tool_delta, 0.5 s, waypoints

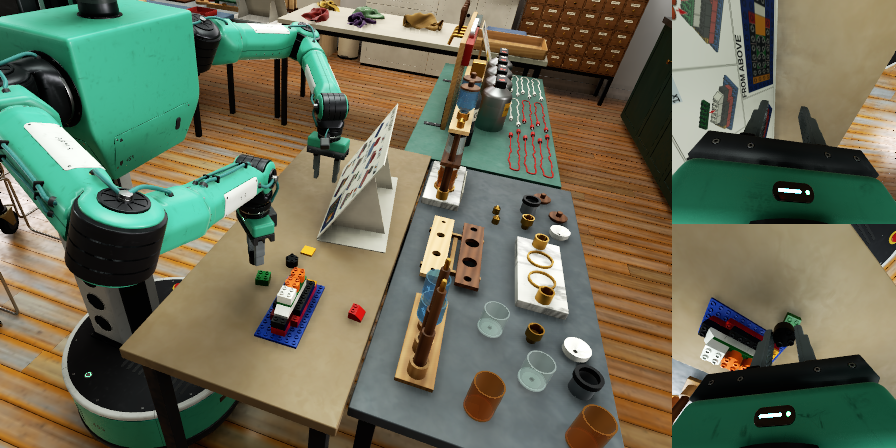R -131 653 753, -1 100 0, -48 0 88, 30. L 20 642 1109, -2 100 -2, -95 -1 30, 45. Base. Camera 1475, 5 59 81, 100 -8 0

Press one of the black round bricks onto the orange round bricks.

R467460481501500457470 L500500500 B500500500
